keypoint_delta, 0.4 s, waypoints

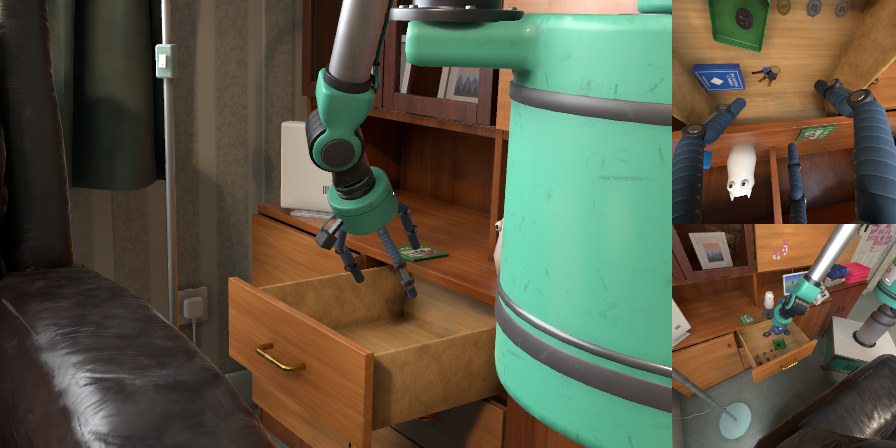R 110 421 1426, 37 82 43, -92 27 27, 114. Camera 574, 0 23 97, 100 -2 0

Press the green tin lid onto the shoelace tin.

R529423638480534446483514470
